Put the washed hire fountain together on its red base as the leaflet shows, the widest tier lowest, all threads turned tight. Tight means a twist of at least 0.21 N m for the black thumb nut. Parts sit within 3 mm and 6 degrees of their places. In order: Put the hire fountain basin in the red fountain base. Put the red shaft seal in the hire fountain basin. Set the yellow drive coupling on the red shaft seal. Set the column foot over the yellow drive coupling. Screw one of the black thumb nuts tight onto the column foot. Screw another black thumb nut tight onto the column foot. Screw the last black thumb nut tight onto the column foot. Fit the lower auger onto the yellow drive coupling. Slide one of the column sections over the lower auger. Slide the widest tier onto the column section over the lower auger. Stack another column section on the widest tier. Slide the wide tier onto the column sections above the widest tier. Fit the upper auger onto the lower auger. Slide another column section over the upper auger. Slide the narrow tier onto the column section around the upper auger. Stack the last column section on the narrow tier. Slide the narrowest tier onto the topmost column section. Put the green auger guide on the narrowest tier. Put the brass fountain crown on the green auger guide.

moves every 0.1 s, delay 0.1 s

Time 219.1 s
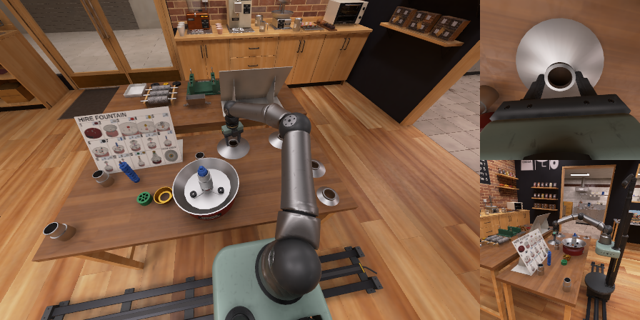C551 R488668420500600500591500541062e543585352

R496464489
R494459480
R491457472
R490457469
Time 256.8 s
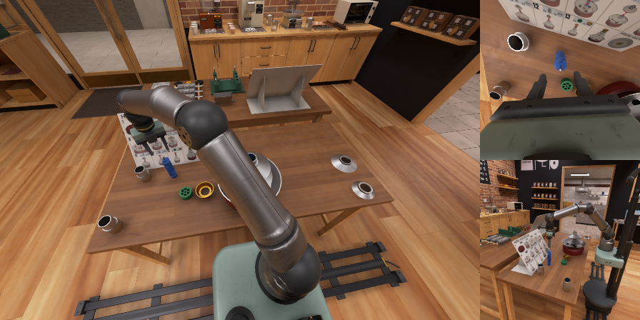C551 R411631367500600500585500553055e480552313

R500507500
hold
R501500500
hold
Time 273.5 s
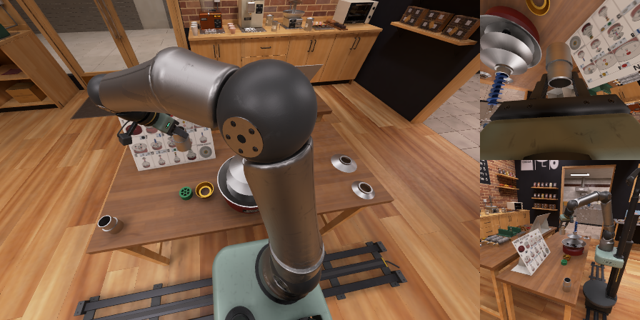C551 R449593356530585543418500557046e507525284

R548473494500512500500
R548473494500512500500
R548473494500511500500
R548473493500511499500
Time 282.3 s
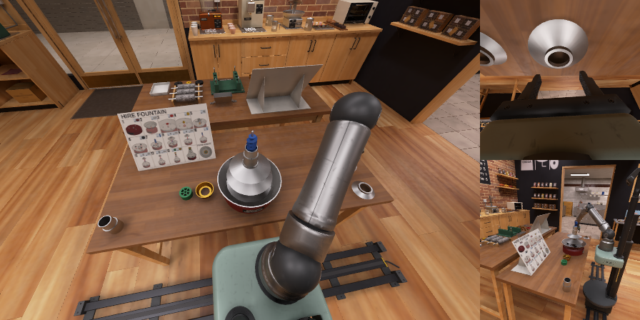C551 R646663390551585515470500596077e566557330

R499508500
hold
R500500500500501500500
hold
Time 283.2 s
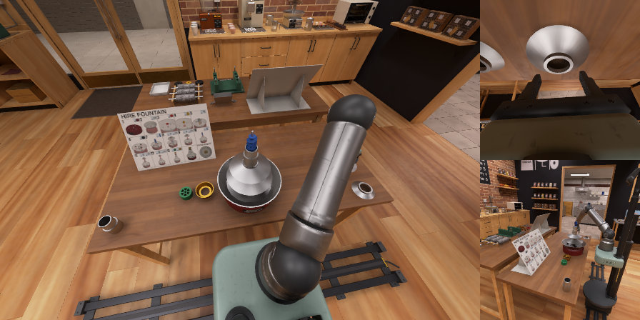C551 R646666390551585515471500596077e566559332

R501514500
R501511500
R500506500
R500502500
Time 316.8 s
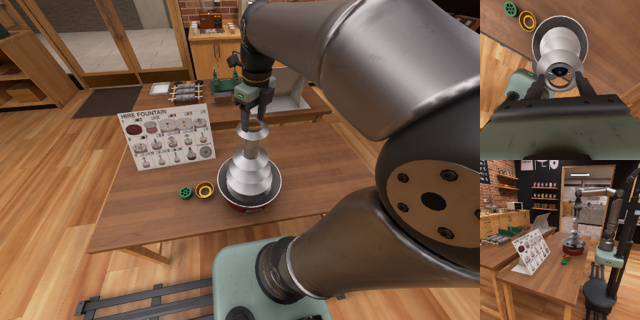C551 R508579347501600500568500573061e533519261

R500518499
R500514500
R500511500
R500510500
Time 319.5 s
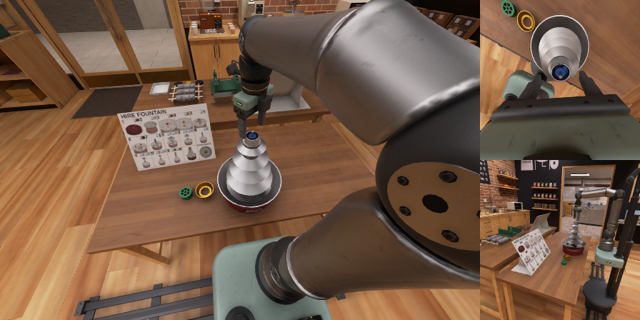C551 R507582347501600501568499573076e533519261

R459504496
R453514495500499500500
R452523495500498500500
R457533496
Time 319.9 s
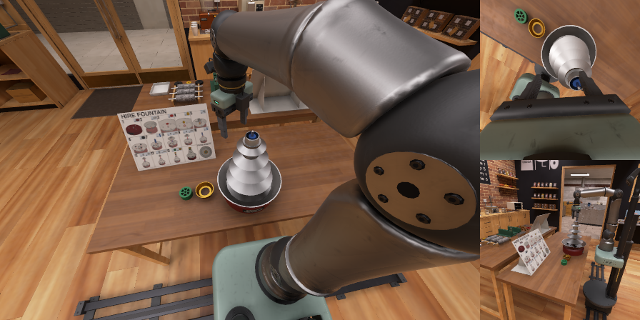C551 R491583346501600500567499575076e530519265

R462540497500498501500
R467543497
R468544496500498501500
R468546497
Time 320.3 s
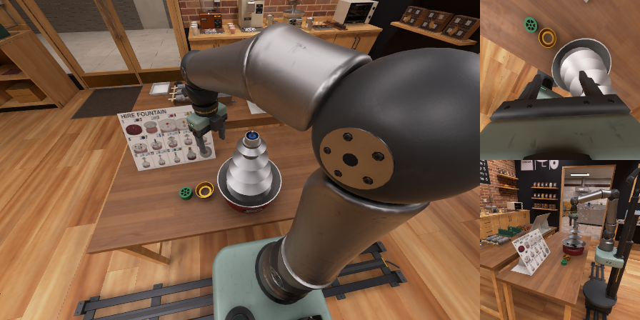C551 R474599344501600500565500576076e524520272

R468546497501498500500
R468545497
R469545496500498501500
R469545497e472512522
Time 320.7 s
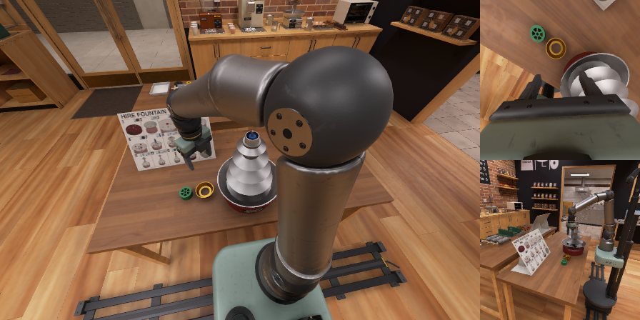C551 R460619343501600500562499578076e515523283

R468545497500499501500
R467545497500498500500
R469545497500498500500
R469544497501498501500
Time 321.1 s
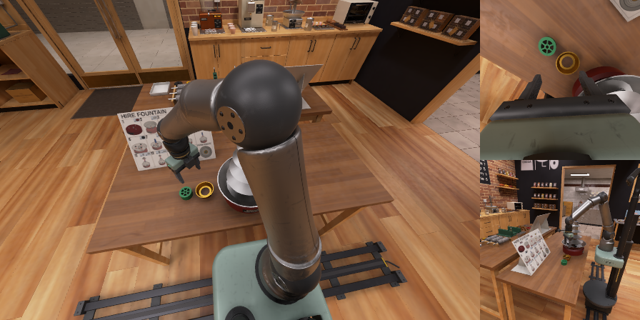C551 R446639341501600499561500580076e502529293

R471542497
R481540498500499501500
R491535499500499500500
R497526500
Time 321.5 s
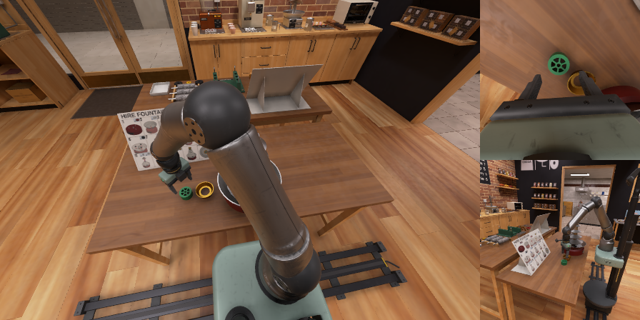C551 R435658340500600500559500581076e489538301

R499517500
R500508500
R500502500
hold
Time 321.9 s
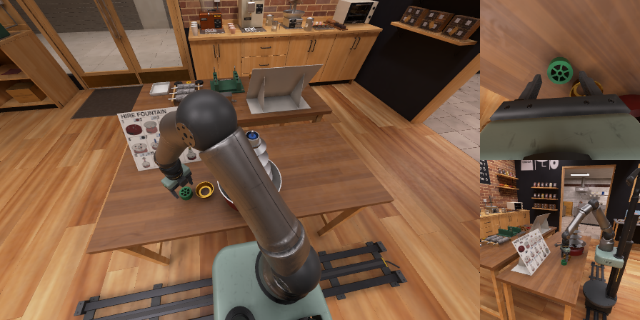C551 R434667340500600500558500581076e485542304

hold
hold
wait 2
R500505500500500500496
R500511500
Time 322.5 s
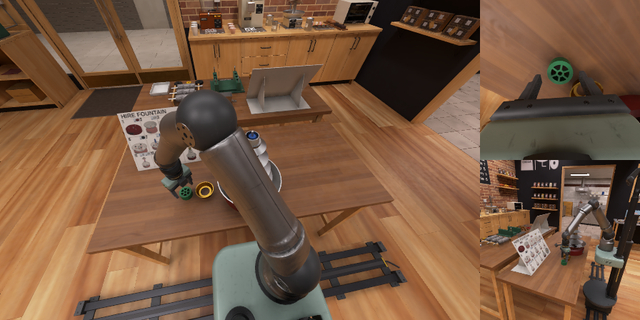C551 R434667340500600500558500581076e485542304

R501516500
R500517500
R500515500
R500510500
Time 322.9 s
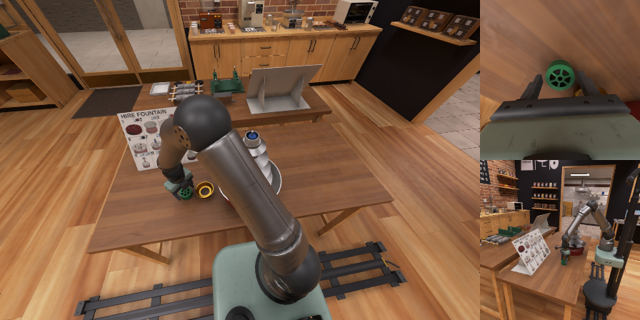C551 R434674340500600500558500581072e482545306

R501505500
R500502500
hold
R500500500500500500460
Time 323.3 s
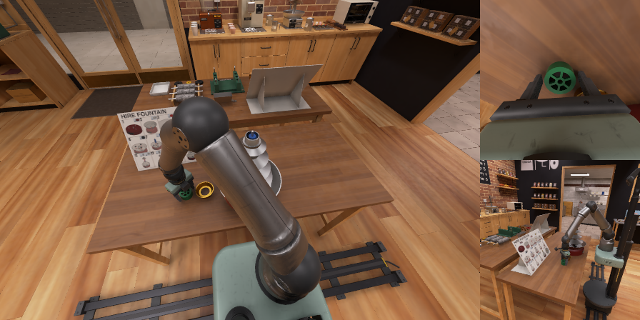C551 R434676340500600500558500581072e481547307

R500500500500500500460
R500500500500500500460
R500500500500500500490
R500500500500500500490
R500500500500500500490
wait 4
R500490500
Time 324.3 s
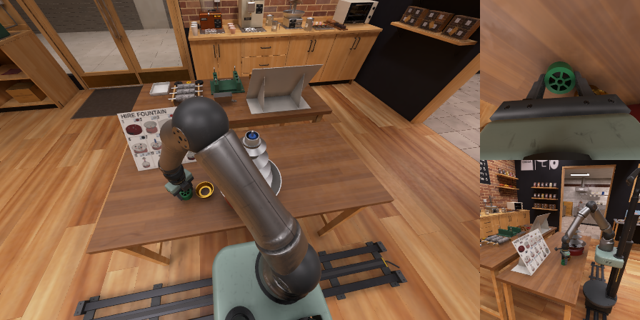C551 R434676340500600500558500581056e481547307

R501480501
R506468501
R512460501
R520454501
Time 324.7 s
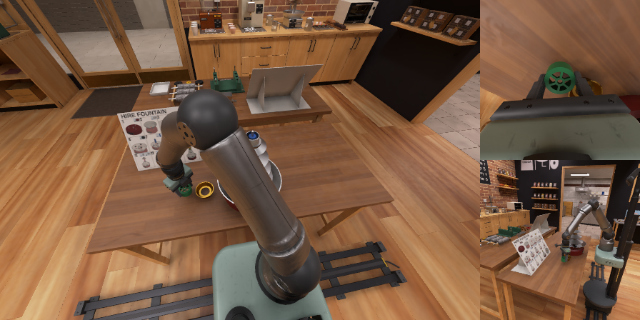C551 R436665340500600500558500581056e485542304

R525453502
R527452503
R528452503
R528452503
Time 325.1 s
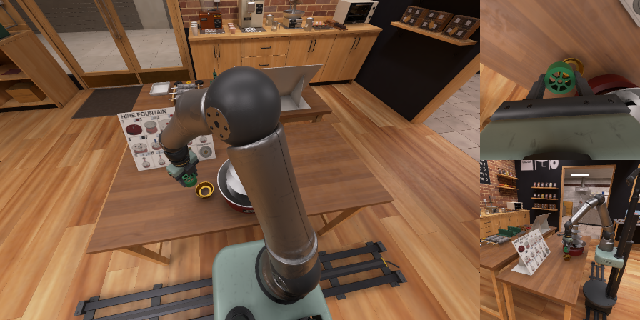C551 R446644341500600500558500581056e499531296

R527452503
R527452503
R527452503
R527453503
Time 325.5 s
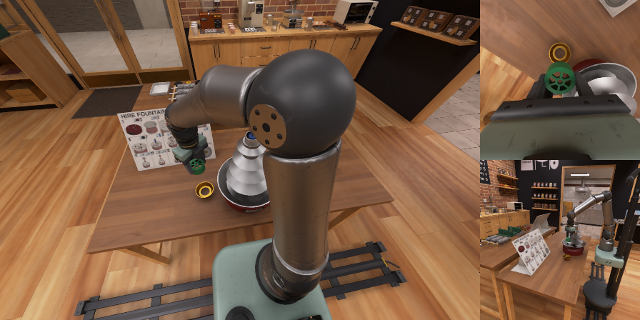C551 R459623342500600500558500581056e513524285

R527453503
R528452503
R528452502
R527452503
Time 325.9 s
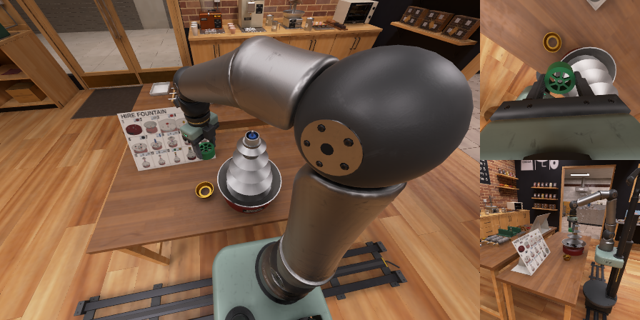C551 R471601344500600500558500581056e522520275

R527453503
R530455503
R534459503
R541468504
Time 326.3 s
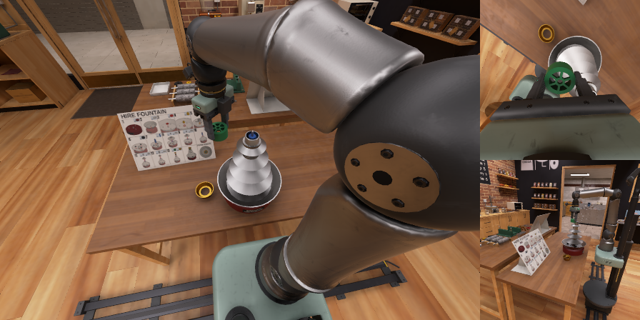C551 R484581345500600500558500581056e528519267

R546478505
R544487505
R537494504
R526503503
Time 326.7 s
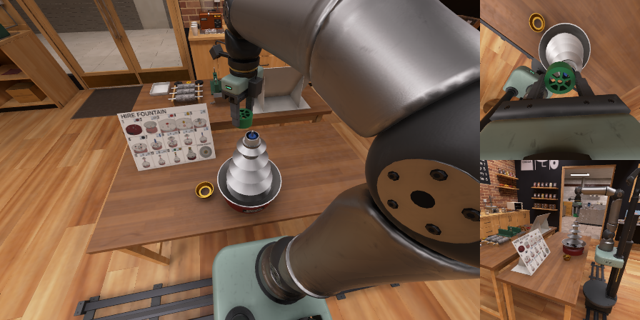C551 R502572347500600500558500581056e532519262

R516511502
R507514501
R502513500
R500508500
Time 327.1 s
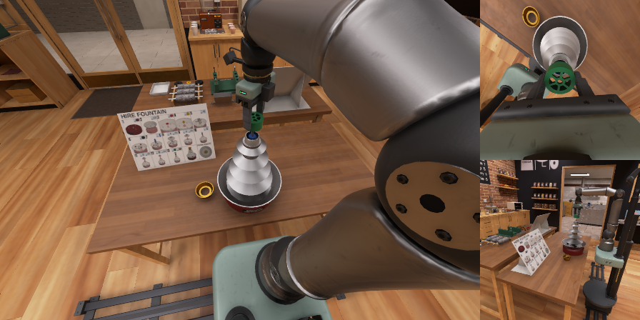C551 R509577347500600500558500581056e533519261

hold
hold
hold
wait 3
R500508500
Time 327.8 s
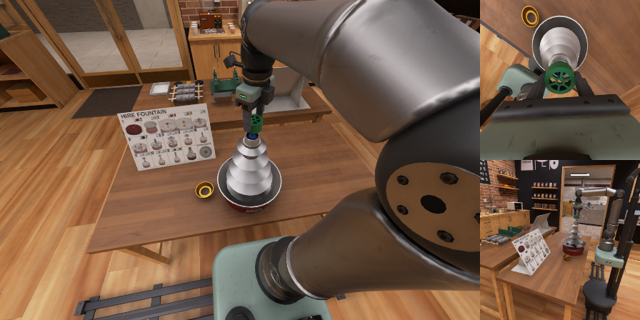C551 R509578347500600500558500581056e533519260

R500515500
R500516500
R500515500
R500513500
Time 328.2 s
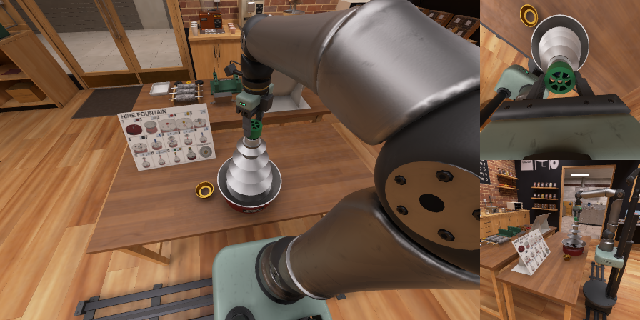C551 R509584347500600500558500581056e533519261

R500512500
R500511500
R500511500
R500511500
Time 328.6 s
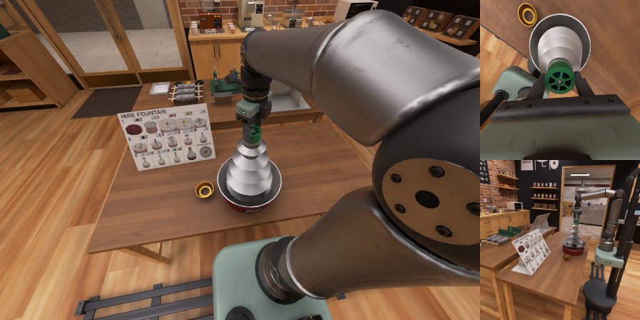C551 R508589348500600500558500581056e533519261

R500510500
hold
hold
R500501500500500500517
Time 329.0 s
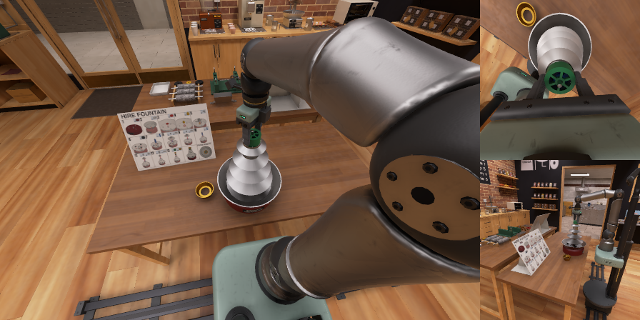C551 R508592348500600500558500581056e533519262

hold
R500501500
hold
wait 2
R500491500
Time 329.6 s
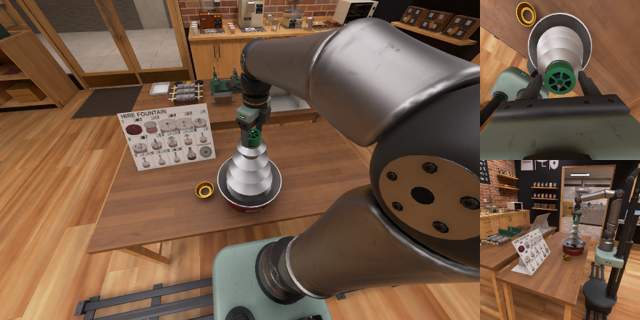C551 R509592347500600500558500581073e533519262

R500481500
R499474500
R497472500500500500503
R488480499
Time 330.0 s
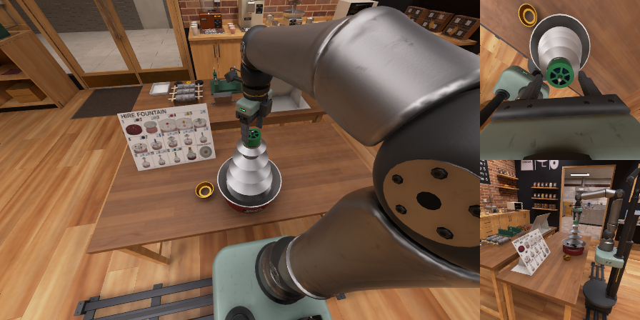C551 R508585348500600500558500581073e533519261

R477491497500500500503
R463501497
R453508496500500500504
R451518496
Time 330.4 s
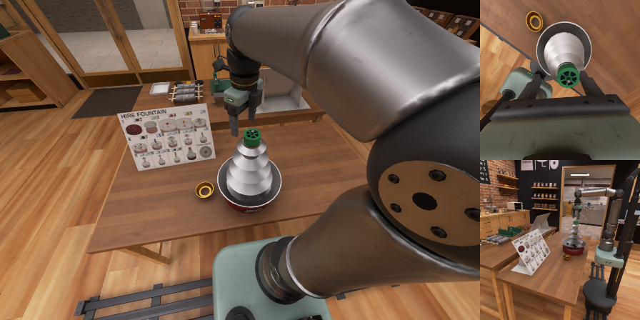C551 R499580347500600500558500581078e532519262

R456528496500499501503
R465538497
R473546498500500500503
R479550499
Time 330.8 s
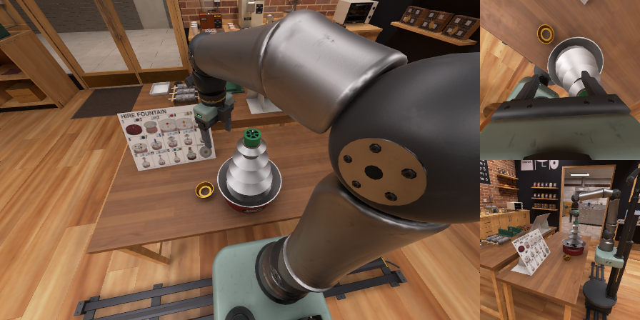C551 R480592345500600500558500582085e527519269

R481551499500500501503
R482550499
R482551498500500500503
R482551498
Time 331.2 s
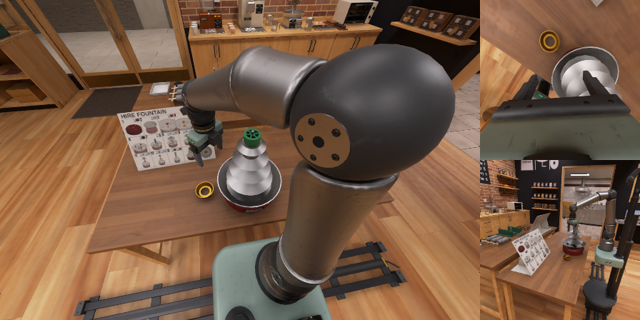C551 R471614345500600500558500581091e521521278

R482551499500500500503
R482551499e474511524
R482551499500500501503
R482550498
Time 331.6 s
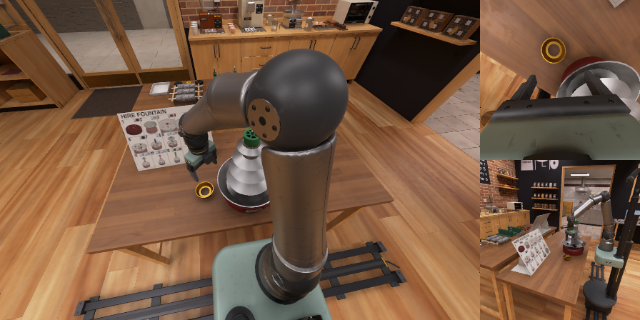C551 R463637344501600499558500581097e511525289

R484548499
R489543498
R495536499501500500500
R499526500
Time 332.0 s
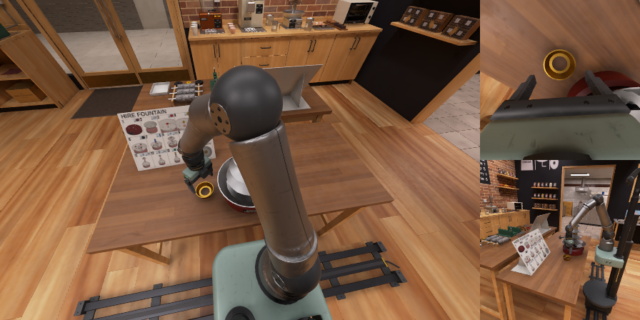C551 R456658343500600499558500581100e500533300

R499516500500500500503
R500507500
R500502501
hold
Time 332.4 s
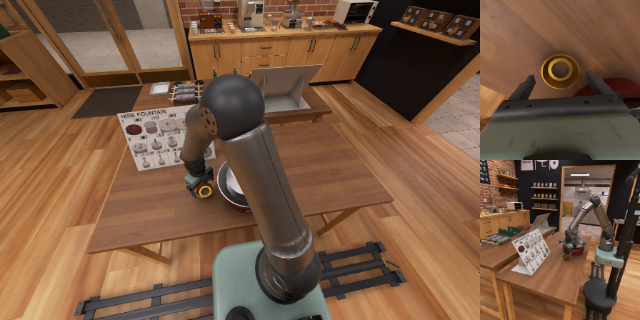C551 R456666343500600500558500581103e496536304

hold
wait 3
R500505499500500500497
R501510499500500500496
R501515500
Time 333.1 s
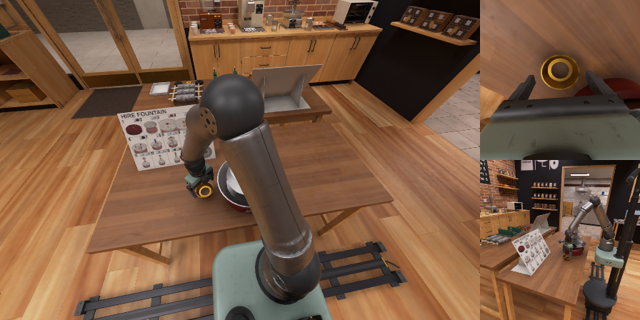C551 R456667343500600500558500581101e495537305

R500516500
R500514500
R500510500
R501505500
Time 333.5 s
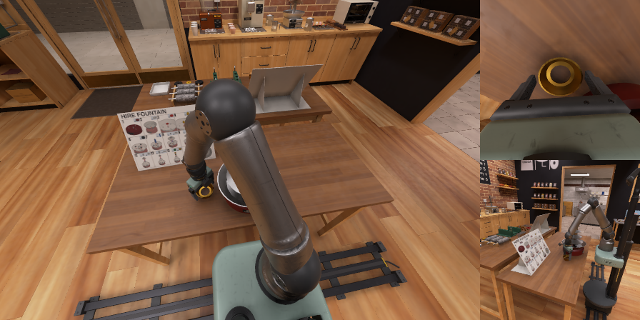C551 R456674343500600500558500581099e492540308

hold
hold
R500500500500500500460
R500500500500500500460
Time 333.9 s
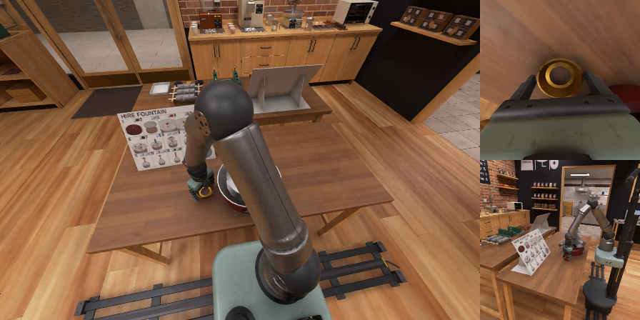C551 R456675343500600500558500581099e492541308

R500500500500500500460
R500500500500500500490
R500500500500500500490
R500500500500500500490
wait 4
R500491500
R500480500
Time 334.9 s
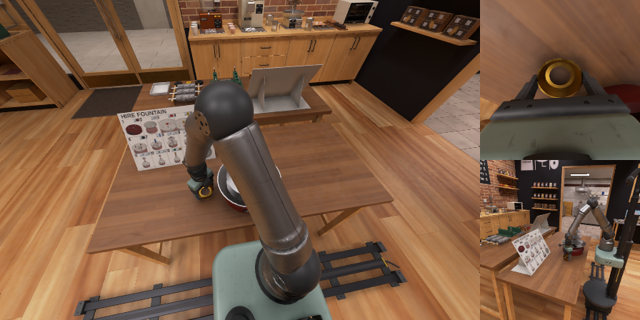C551 R456675343500600500558500581085e492541308

R501467500
R502456500
R506449500
R511448501
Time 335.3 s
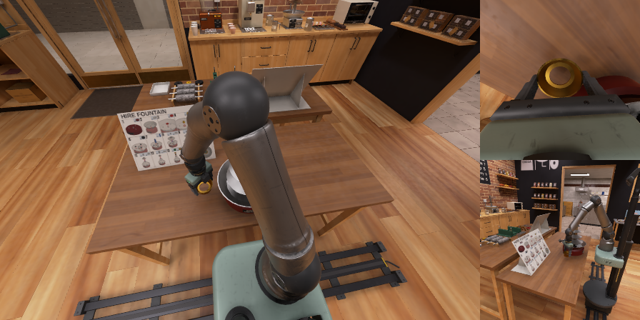C551 R457661343500600500558500581085e498534301

R515448502
R516448502
R516448501500500500500
R516449501
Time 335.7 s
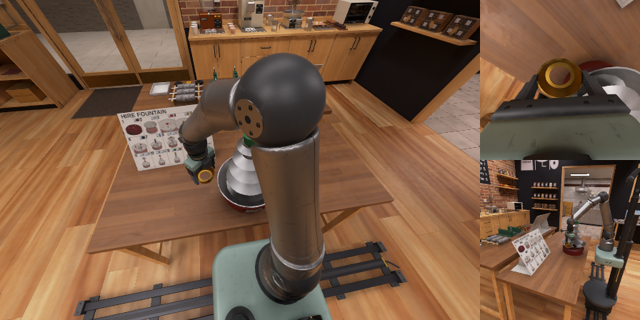C551 R463638344500600500558500581085e511525290

R516449502
R516449502
R516449501
R516448501
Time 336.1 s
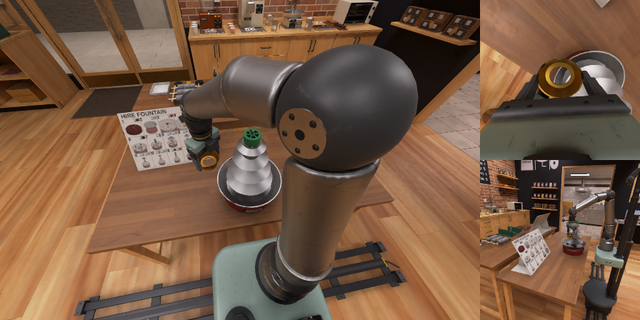C551 R470616344500600500558500581085e520521278

R516448502
R516449502
R518450502
R522452502
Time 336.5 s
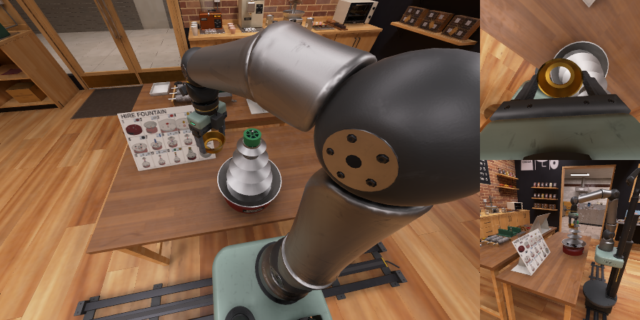C551 R477593345500600500558500581085e526520270

R531460503
R540470504
R546481504
R545490504
